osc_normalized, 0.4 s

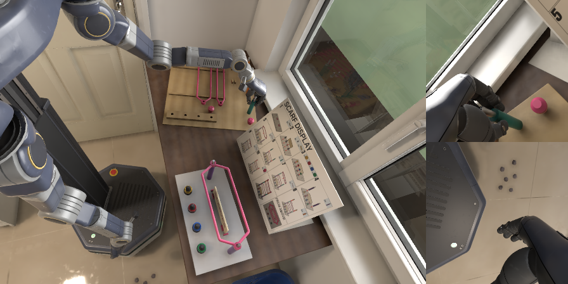R 66 -224 464, -81 12 -58, 50 -38 -78, 96, tips 15 -12 123, 21 106 124, 4 106 125, -13 107 122, -28 104 102. L 633 371 827, 0 0 -100, -100 0 0, 12, tips 15 -33 124, 21 -61 125, 3 -60 126, -12 -55 122, -28 -57 109. Base. Camera 407 -376 1656, 6 52 -85, 99 8 12

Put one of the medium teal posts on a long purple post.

[0.000, 0.000, 0.000, 0.000, 0.000, 0.000, -1.00, 0.000, 0.000, 0.000, 0.000, 0.000, 0.000, 0.000, 0.000, 0.000, 0.000, 0.000, 0.000, 0.000, 0.000, 0.000, -0.001, -0.001, 0.073, 0.000, 0.000, 0.000, 1.00, -0.005, 0.025, 0.012, 0.000, 0.000, 0.000, 0.002, 0.008, 0.001, 0.000, 0.000, 0.000, 0.000, 0.000, 0.000, 0.000, 0.000, 0.000]
